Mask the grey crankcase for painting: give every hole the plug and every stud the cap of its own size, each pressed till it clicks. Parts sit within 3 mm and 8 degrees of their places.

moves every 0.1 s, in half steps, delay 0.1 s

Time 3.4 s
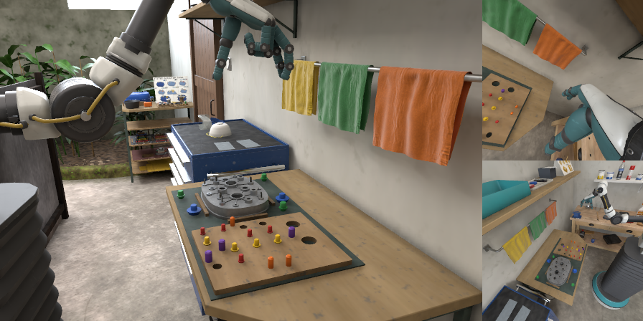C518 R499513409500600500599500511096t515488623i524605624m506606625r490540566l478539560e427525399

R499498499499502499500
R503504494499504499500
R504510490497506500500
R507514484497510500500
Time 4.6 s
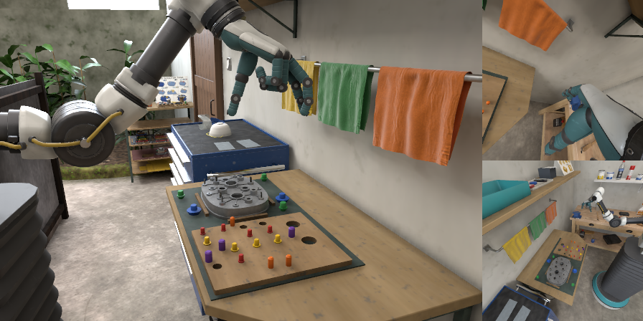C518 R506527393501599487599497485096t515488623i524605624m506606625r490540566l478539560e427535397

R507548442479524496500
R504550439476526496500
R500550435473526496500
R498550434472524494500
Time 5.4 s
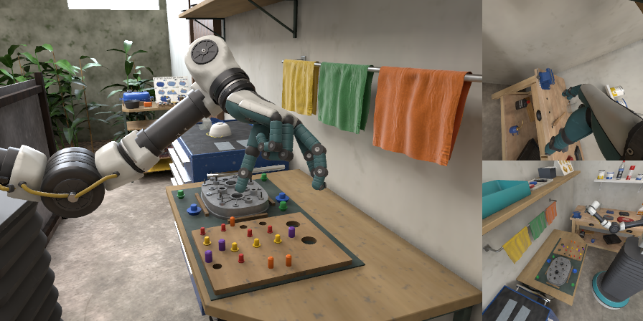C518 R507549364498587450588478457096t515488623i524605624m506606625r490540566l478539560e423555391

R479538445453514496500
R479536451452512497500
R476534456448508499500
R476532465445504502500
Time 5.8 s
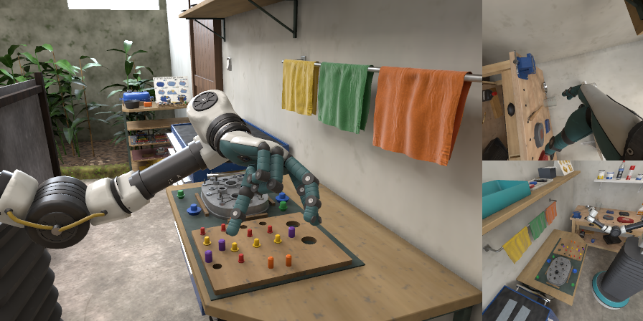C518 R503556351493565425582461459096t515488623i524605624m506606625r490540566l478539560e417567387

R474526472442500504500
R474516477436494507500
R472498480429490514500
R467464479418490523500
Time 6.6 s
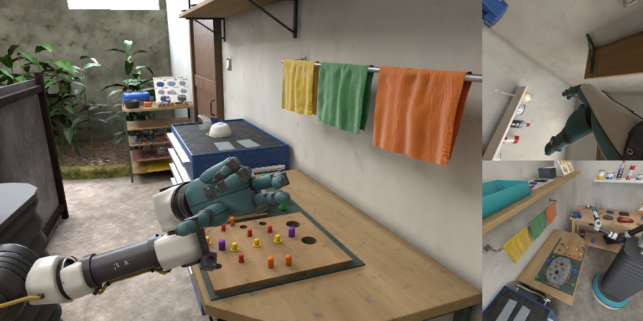C518 R491543341498462407594469511096t515488623i524605624m506606625r490540566l478539560e396590371

R451412533410506526500
R473444533429486517500
R500482523460458514500
R523514511492438517500
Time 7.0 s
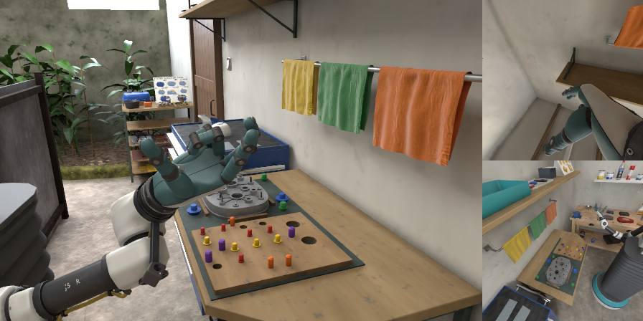C518 R483526349510419443597495525096t515488623i524605624m506606625r490540566l478539560e386596357

R531532506514432520500
R531540508526432525500
R527544510530436530500
R518546513533442532500
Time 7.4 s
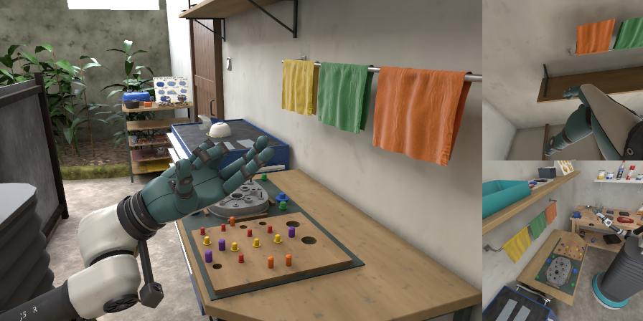C518 R492536350554432450570503571096t515488623i524605624m506606625r490540566l478539560e379596337

R513550516533446535500
R504552518534450539500
R499554518534456542500
R490556521533458547500e484478442
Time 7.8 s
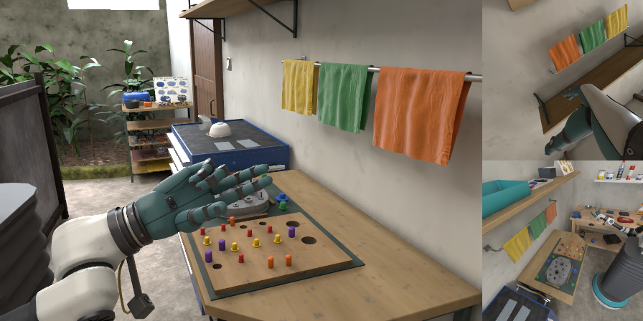C518 R495547353582458461543500590096t515488623i524605624m506606625r490540566l478539560e377593327

R482554521533462549500e486470435
R476556518531468551500
R469552517530472552500
R462554518528476554500
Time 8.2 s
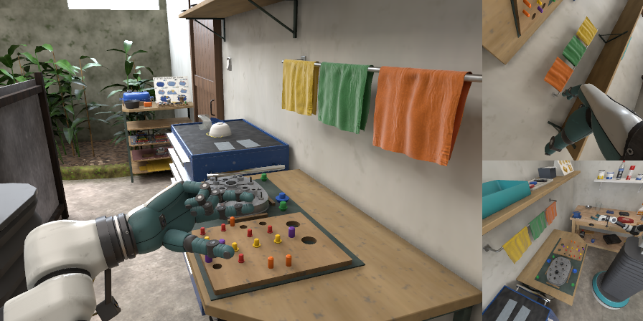C518 R492561358598498479521489597096t515488623i524605624m506606625r490540566l478539560e373588316

R456552516527480555500
R453550513526484556500
R449546511523488557500
R446542509519492555500
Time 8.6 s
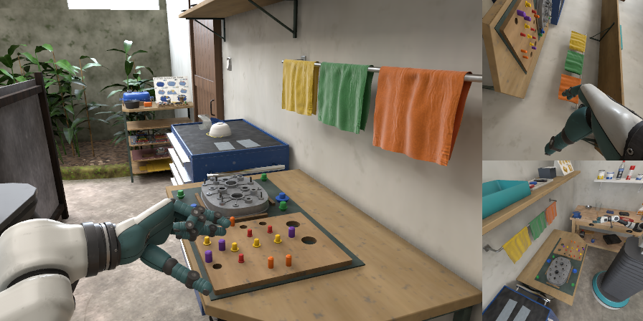C518 R482574361592539496514477596096t515488623i524605624m506606625r490540566l478539560e371582306

R443538506517494554500
R443534503516496552500
R443530500514498551500
R445526499510502549500
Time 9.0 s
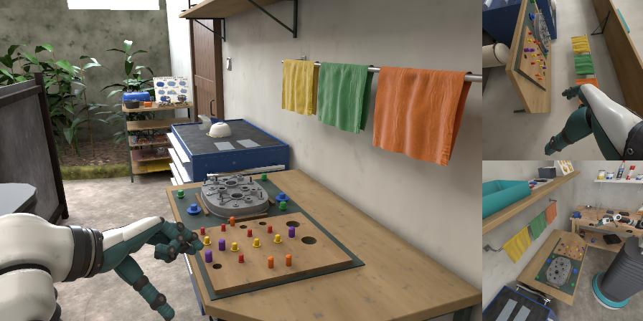C518 R470583362571571506520472594096t515488623i524605624m506606625r490540566l478539560e369575299

R445524499507504547500
R448520499506504542500
R450516496504504538500
R452512494503506537500
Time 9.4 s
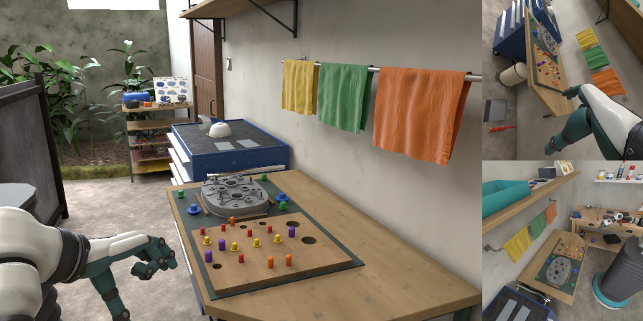C518 R457590361545589509531476592096t515488623i524605624m506606625r490540566l478539560e368569294

R456508496502506535500
R459506496502506533500
R465506496500506528500
R469504494499506524500
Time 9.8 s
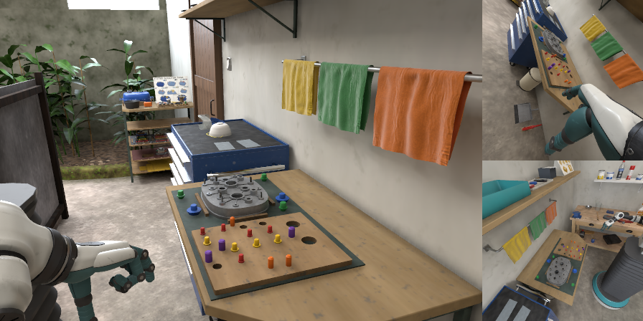C518 R447592359522597508540483590096t515488623i524605624m506606625r490540566l478539560e367564290

R473502496499504521500
R477502497499504518500
R482500499499504516500
R486498500497504511500
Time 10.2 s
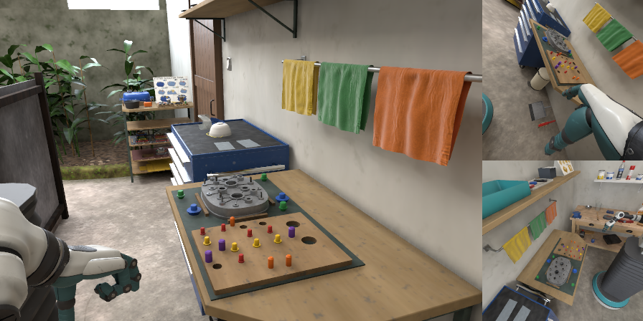C518 R441593358507600507546491588096t515488623i524605624m506606625r490540566l478539560e367561288

R490498501499502507500
R494498503
hold
R500498503
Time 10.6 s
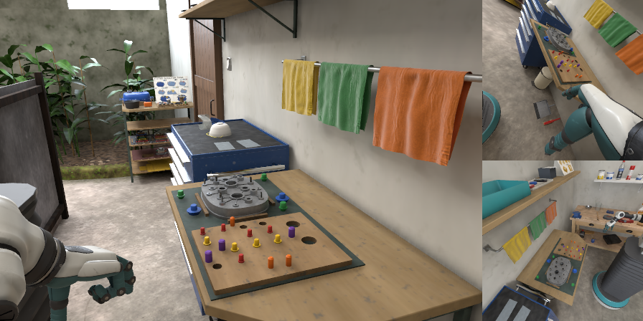C518 R439593357504600506547493588096t515488623i524605624m506606625r490540566l478539560e367560288

R501498501
hold
hold
B501504501
B503511502
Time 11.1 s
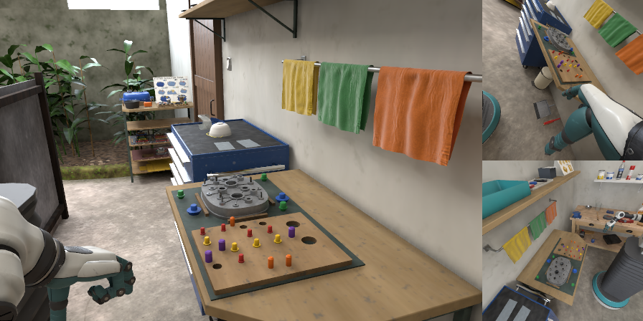C518 R439593357504600506547493588096t515488623i524605624m506606625r490540566l478539560e367559287

B505519503
R503496511499500501500 B506526503
B508533504
B510540506
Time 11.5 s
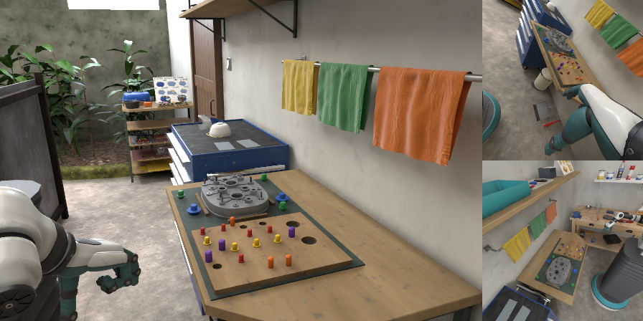C518 R440593367503600506546493588096t515488623i524605624m506606625r490540566l478539560e370560299

B511546507
B512551508
B513556508
B514560509
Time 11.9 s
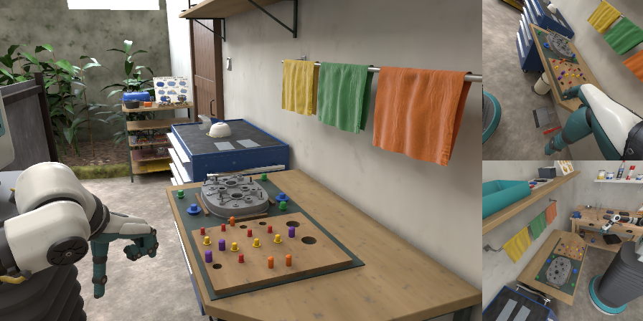C518 R444593389503600506545493589096t515488623i524605624m506606625r490540566l478539560e375560321

B515565509
B516567510
B517570510
B517571510
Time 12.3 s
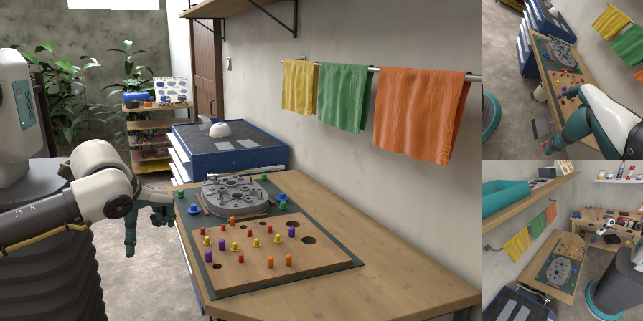C518 R447593420503600506542493590096t515488623i524605624m506606625r490540566l478539560e380560351

B517573510
B517572511
B517570511
B516569510
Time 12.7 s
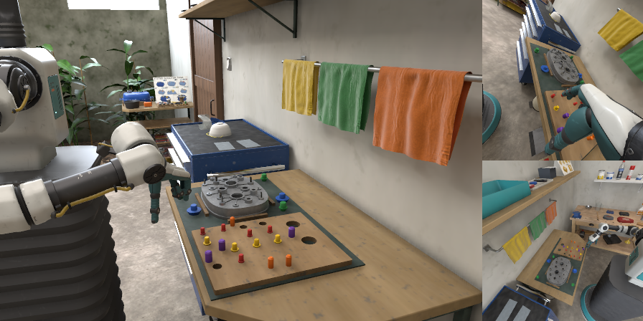C518 R450593451503600506540493592096t515488623i524605624m506606625r490540566l478539560e384560375

B516567510
B515563509
B514558508
B513554508
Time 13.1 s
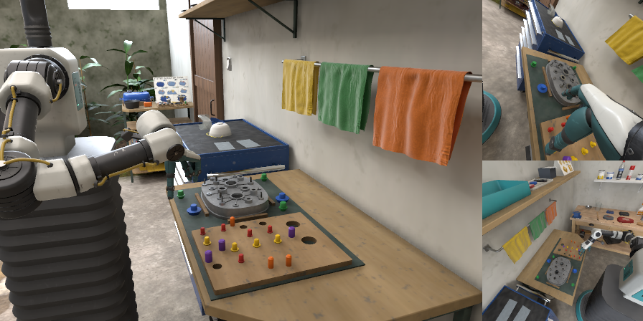C518 R453593483502600506537493593096t515488623i524605624m506606625r490540566l478539560e389560405

B511549508
R499498501 B510544507
B509537505
B508530504
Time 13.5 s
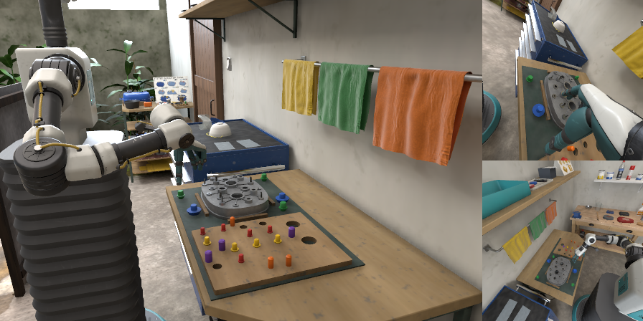C518 R454594507502600506535493594096t515488623i524605624m506606625r490540566l478539560e391559428

B505523503
B503516502
B502508501
hold
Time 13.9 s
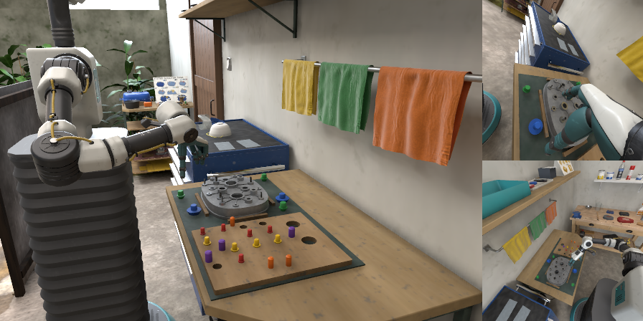C518 R454594519502600506534493594096t515488623i524605624m506606625r490540566l478539560e392559439

hold
hold
hold
hold
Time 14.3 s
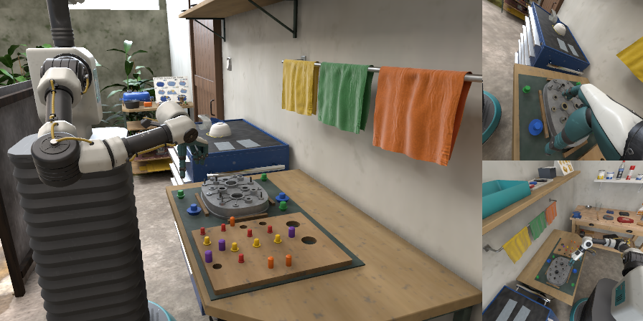C518 R454594518502600507534493594096t515488623i524605624m506606625r490540566l478539560e392559440

hold
hold
hold
hold
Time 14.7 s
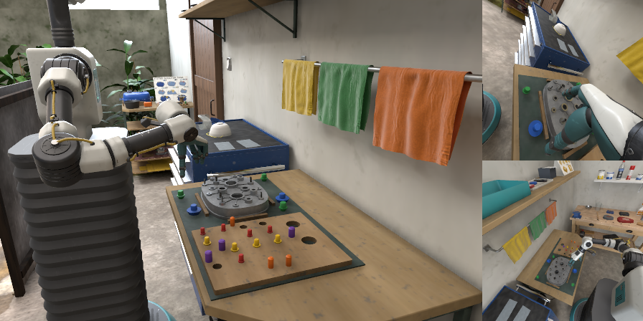C518 R454593519502600506534493594096t515488623i524605624m506606625r490540566l478539560e393560440

R500506503500498500500t500511501i500485501m500488500
R499518504500496500500
R499534504500494500500t500513501i500487500m500488500
R500550503500494500500t500512500i500490500m500488500
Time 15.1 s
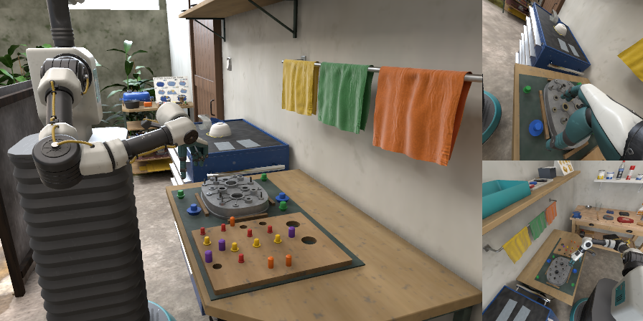C518 R454595519502600507532493594084t515496624i524593626m506597625r490540566l478539560e392562441

R500564503500494500500t500513500i500488500m500488500
R500572503500494500500t500512500i500488500m500488500
R500566503500494500500t500511500i500489500m500488500
R500552503500494500500t500511500m500488500
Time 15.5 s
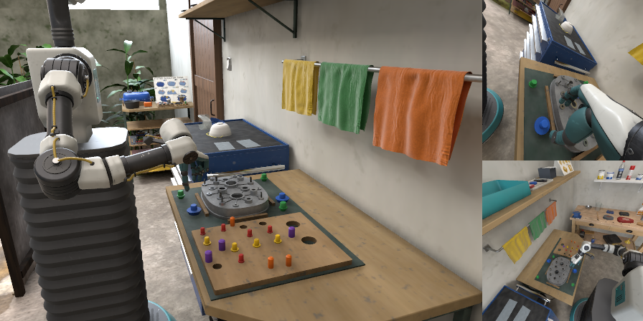C518 R454608519502600507528493596056t515510624i524580625m506584625r490540566l478539560e388572447

R499534501499494499500t500510500i500495500m500490500
R499522501499494499500t500504500i500495500m500495500
R500512503t500503500m500497500
R500506503t500502499m500497499
